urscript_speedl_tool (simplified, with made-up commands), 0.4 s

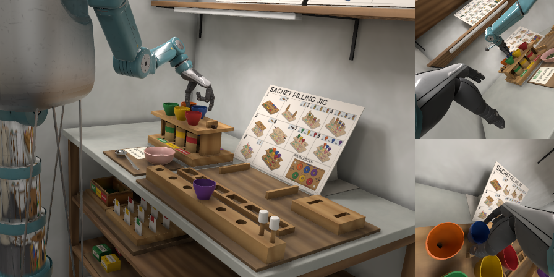R -8 317 1617, 1 100 1, 98 -1 -19, 42, tips 15 7 125, 15 86 125, 6 43 71. L -473 263 1691, 50 86 14, -83 51 -23, 96, tips 15 12 123, 21 -106 124, 4 -106 125. Base. Camera 495, 2 26 97, 100 -7 0

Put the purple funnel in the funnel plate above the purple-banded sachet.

right: speedl(in_tool([-0.005, 0.000, -0.037, 0.00, 0.00, 0.00]), a=5)
right: rq_move(140)
right: set_thumb([0.000, 0.000, 0.000])
right: set_index([0.000, 0.002, 0.000])
right: set_middle([0.000, 0.000, 0.000])
left: speedl(in_tool([0.000, 0.000, 0.000, 0.00, 0.00, 0.00]), a=5)
left: rq_move(0)
left: set_thumb([0.000, 0.000, 0.000])
left: set_index([0.000, 0.000, 0.000])
left: set_middle([0.000, 0.000, 0.000])
set_base([0.000, 0.000, 0.000])
